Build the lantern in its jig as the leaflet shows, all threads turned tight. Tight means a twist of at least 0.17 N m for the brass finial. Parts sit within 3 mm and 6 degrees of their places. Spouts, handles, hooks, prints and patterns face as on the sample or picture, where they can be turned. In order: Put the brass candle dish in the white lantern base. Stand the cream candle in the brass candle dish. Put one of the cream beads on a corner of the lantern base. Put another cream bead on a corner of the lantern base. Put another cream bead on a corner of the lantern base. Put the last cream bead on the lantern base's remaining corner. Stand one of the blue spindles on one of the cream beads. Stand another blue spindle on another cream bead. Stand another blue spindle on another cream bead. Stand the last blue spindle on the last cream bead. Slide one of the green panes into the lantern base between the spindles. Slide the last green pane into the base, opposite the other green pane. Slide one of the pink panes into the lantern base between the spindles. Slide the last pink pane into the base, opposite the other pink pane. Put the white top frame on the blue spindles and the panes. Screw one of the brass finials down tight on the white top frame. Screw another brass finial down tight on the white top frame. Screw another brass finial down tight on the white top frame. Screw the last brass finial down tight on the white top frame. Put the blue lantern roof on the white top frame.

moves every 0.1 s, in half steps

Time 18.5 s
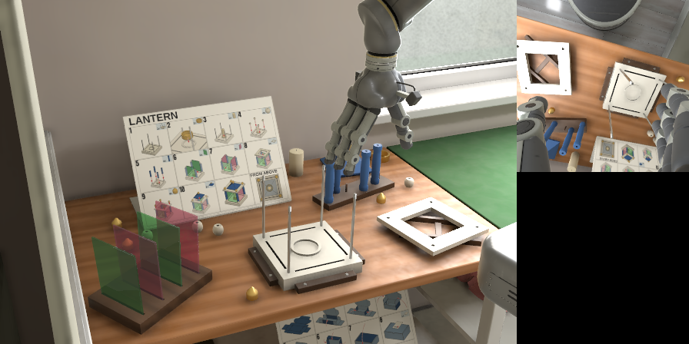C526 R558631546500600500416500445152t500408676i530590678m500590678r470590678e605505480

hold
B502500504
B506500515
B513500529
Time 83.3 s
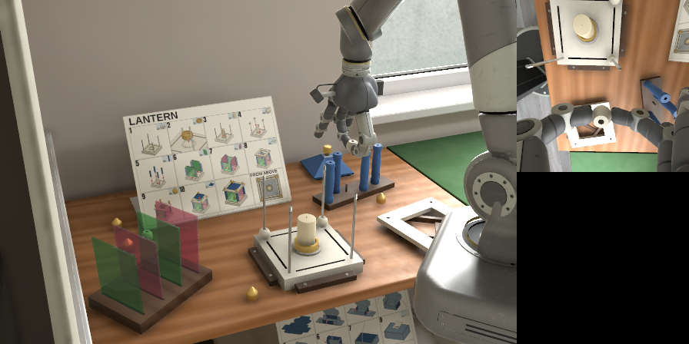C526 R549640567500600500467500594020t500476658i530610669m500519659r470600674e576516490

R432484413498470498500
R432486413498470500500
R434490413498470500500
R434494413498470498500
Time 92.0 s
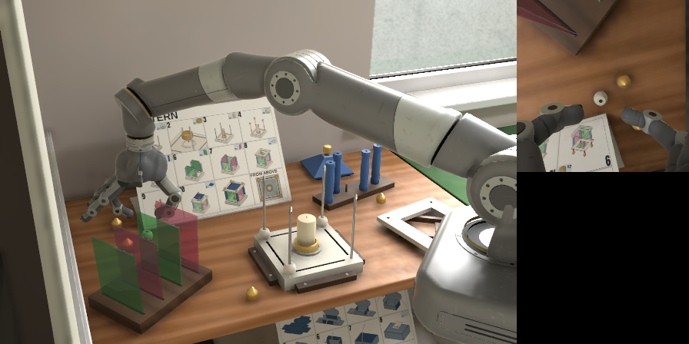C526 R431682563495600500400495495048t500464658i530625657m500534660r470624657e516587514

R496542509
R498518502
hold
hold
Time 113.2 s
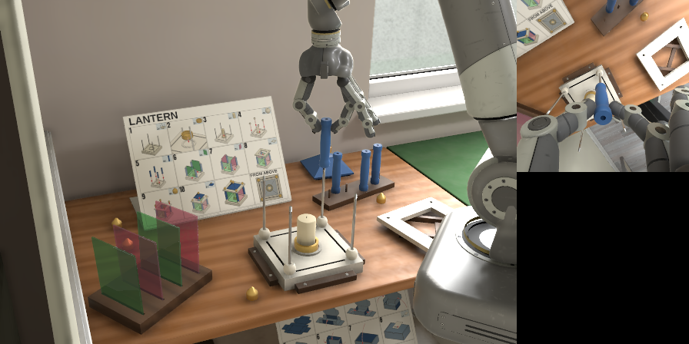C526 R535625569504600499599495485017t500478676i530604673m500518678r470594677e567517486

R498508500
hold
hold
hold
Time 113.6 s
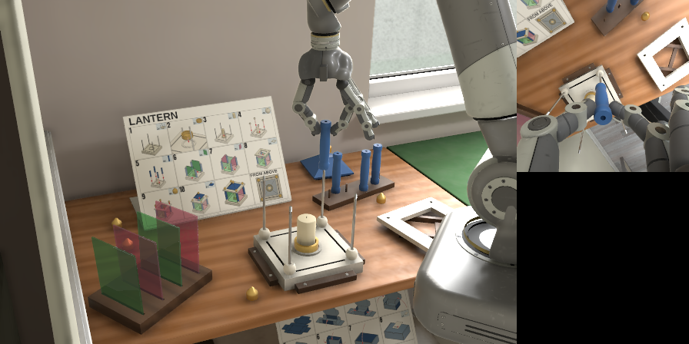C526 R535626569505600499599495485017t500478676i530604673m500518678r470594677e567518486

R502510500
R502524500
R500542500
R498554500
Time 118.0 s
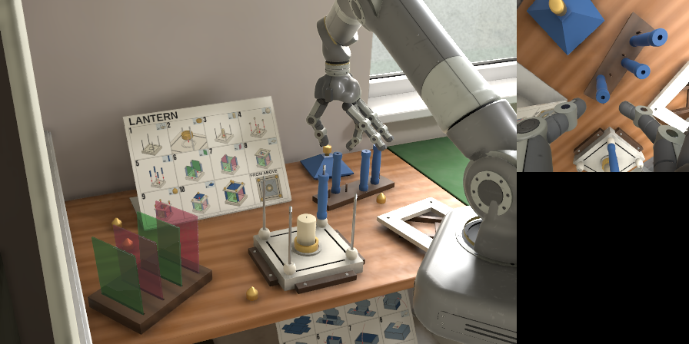C526 R547656617504600497589495456047t500464676i530625657m500534678r470624657e552550528

R500510500
R500502500502502500500
hold
hold
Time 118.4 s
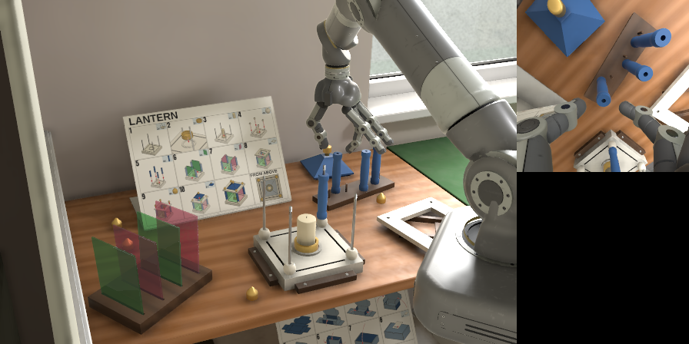C526 R547658618504600498589495455047t500464676i530625657m500534678r470624657e552550528

R500500498
Rt500503500m500496500
R502508500t500505500m500494500
R504518499
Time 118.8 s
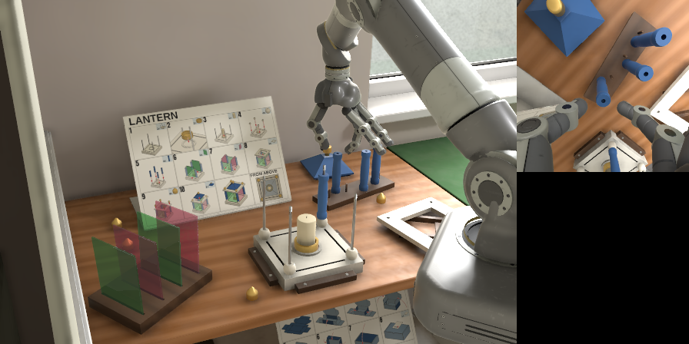C526 R547658617504600498589495455042t500465676i530625657m500531678r470624657e552551528

R506532501t500505500m500494500
R504540501t500505500m500494500
R504536501t500505500m500494500
R502526500t500505500m500494500
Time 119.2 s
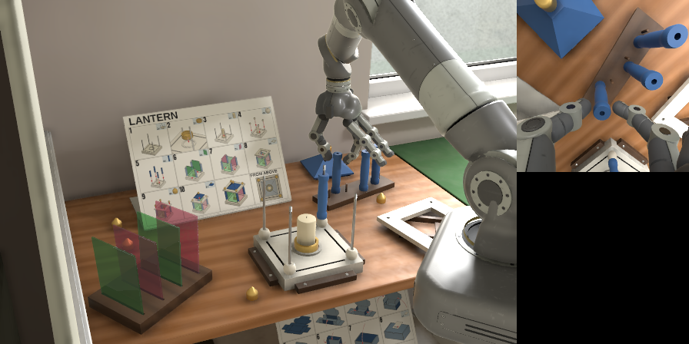C526 R548667617504600498589495455028t500472676i530625657m500523678r470624657e551554530

R502512500t500505500m500494500
R500502500t500505500m500494500
Rt500505500m500494500
Rt500505500m500494500
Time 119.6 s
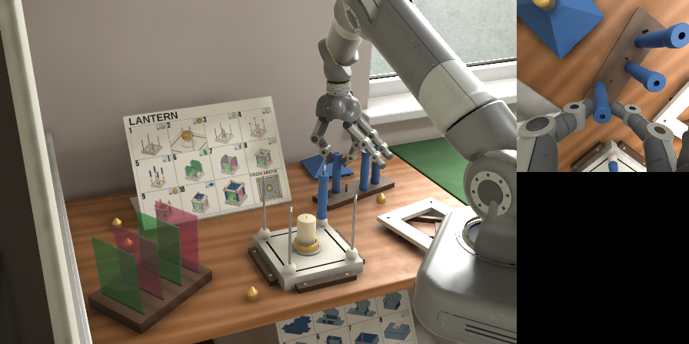C526 R548668618504600498589495455018t500476676i530625657m500518679r470624657e551554531

Rt500502499m500495498
Rt500509497i500496504m500484493r500496504
Rt500516493i500493506m500474487r500493506
Rt500519492i500493506m500472486r500493506
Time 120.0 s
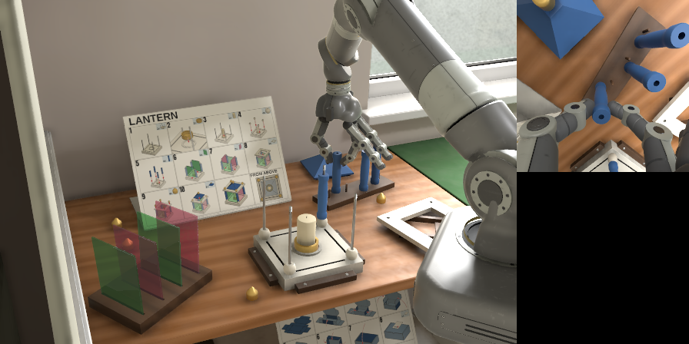C526 R548668618504600498589495455015t500477675i530620661m500516678r470620661e551554531

Rt500519492i500492506r500492506
Ri500492506m500472487r500492506
Ri500492506r500492506
R500488500i500492505r500492505e510490498
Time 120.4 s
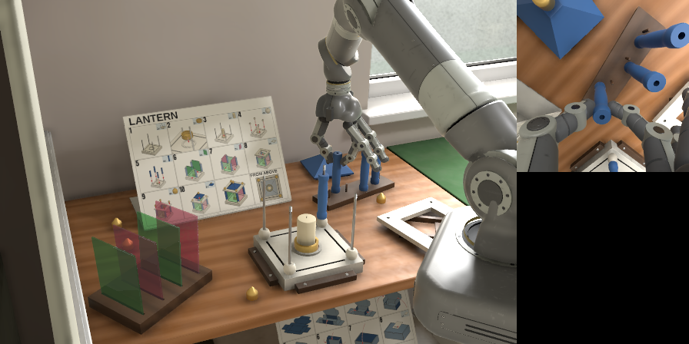C526 R548668617504600498589495455014t500478675i530612667m500516678r470612667e551554531

R500474500i500492505r500492505e511484494
R500458500i500493504r500492505
R497448496i500492504r500492505
R489432486r500492504
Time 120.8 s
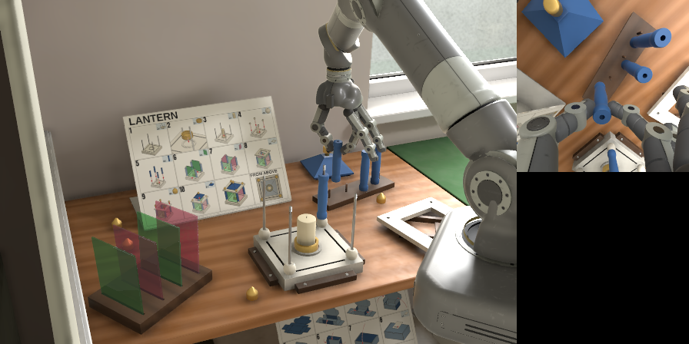C526 R548659617504600498589495455014t500478675i530603672m500516678r470603673e553550529

R480420471i500494503
R467416456i500494503
R454420444r500496501
R451426436
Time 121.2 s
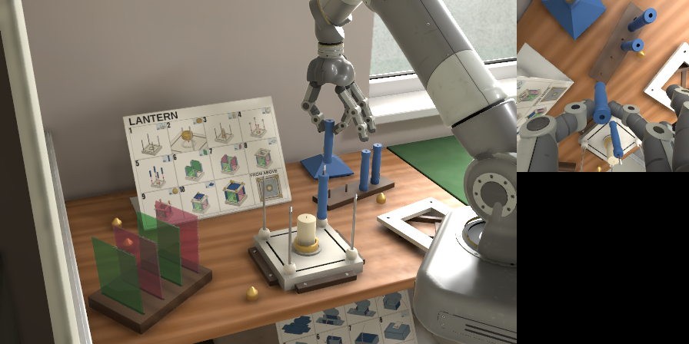C526 R540640607504600499589496455014t500478675i530596676m500516678r470595676e553539517

R448430431498502500500
R445436425
R443442426
R440448424
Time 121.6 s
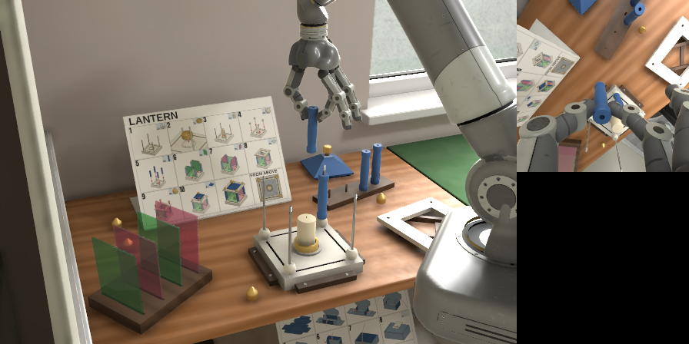C526 R528626591503600498589496454014t500478675i530595676m500516678r470594676e553530503

R438452420
R439458416
R437464417
R435474415498502500500
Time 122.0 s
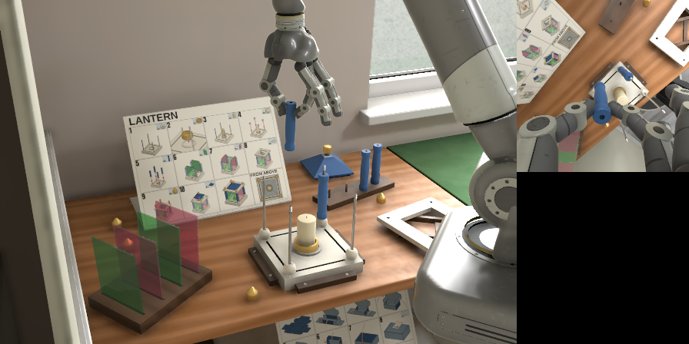C526 R514617573503600498589496454014t500478675i530595676m500516678r470594676e555523490

R435486417
R440504422
R447520429
R464526452
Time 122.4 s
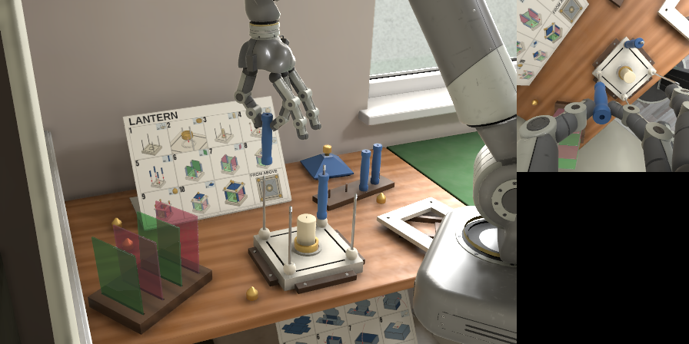C526 R503618558503600498588496453014t500478675i530595676m500516678r470594676e555521481

R481524477
R495516493
hold
hold
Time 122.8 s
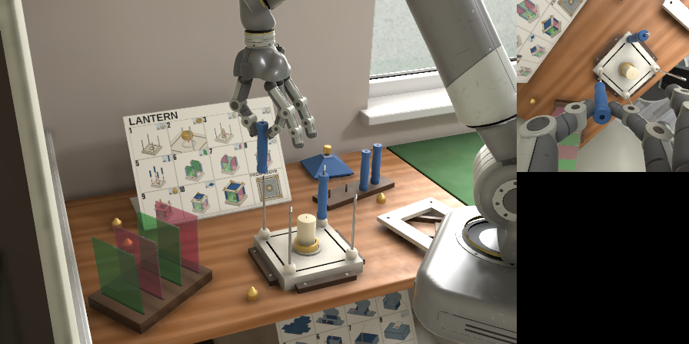C526 R501622554503600498588496453014t500478675i530595676m500516678r470594676e554521481

hold
hold
R500504502
R503508504498500498500
R503512504
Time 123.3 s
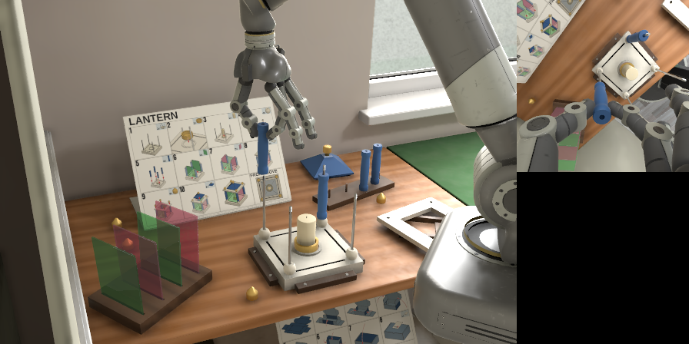C526 R501623555504600496588495453014t500478675i530595676m500516678r470594676e553522481

R503514504
R502514502
R502512500
R500510500
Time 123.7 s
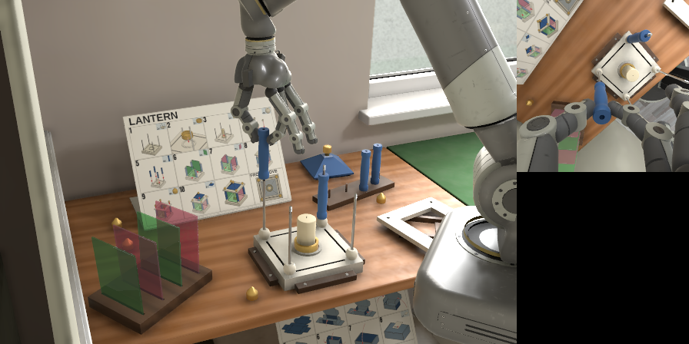C526 R501626555504600496588495453014t500478675i530595676m500516678r470594676e552523482

R500508500e503500506
hold
hold
hold
R500500500
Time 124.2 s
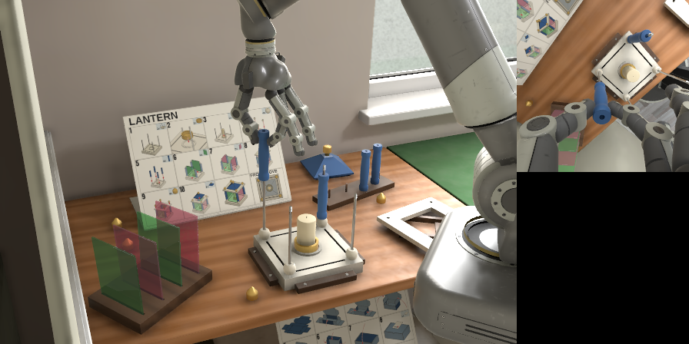C526 R501627555504600496588495453014t500478675i530595676m500516678r470594676e552523483

R500502500
R500510500
R500524500
R500540500
